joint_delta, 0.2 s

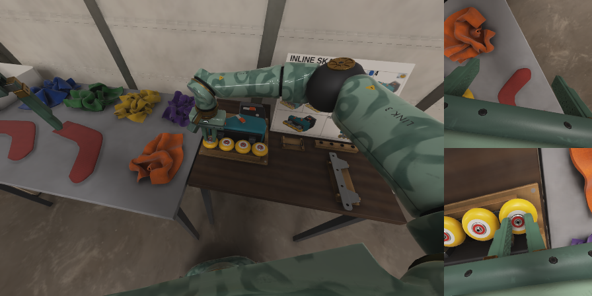R joints 98 9 -105 71 -114 90 -124, 548 -30 871, 0 -1 -100, 35 94 -1, 21. L joints 146 66 -116 118 155 -121 117, 398 320 1108, 0 0 -100, -45 89 0, 110. Torso joints 288. Base. Camera 160 -12 1316, 60 -10 -80, -16 -99 0

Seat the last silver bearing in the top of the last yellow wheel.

R499499500497500500499517 B500500500
